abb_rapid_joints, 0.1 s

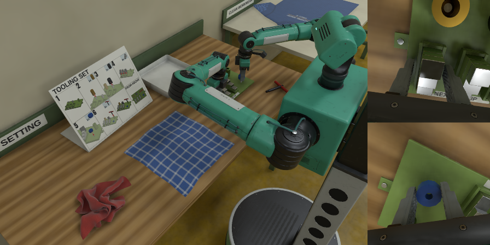R joints 80 64 -85 115 85 -89 -161, 513 -326 49, -1 0 -100, -53 85 0, 35. L joints 97 1 -107 85 98 -74 79, 541 -117 35, 1 0 -100, -7 -100 0, 43. Torso joints 562. Base. Camera -61 946 1023, 43 -58 -69, -80 -60 -1
T_ROB_R: MoveAbsJ [80.4,63.7,-85.1,114.9,84.8,-88.7,-160.9], vmax, fine, tool0;
T_ROB_R: g_MoveTo 34.5;
T_ROB_L: MoveAbsJ [96.8,0.6,-106.7,85.3,97.5,-74.0,78.8], vmax, fine, tool0;
T_ROB_L: g_MoveTo 42.9;
Set_torso [562.2];
Set_base [0.0,0.0,0.0];

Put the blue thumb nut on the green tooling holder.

T_ROB_R: MoveAbsJ [80.1,64.0,-85.2,115.5,83.9,-88.0,-160.6], vmax, fine, tool0;
T_ROB_R: g_MoveTo 24.6;
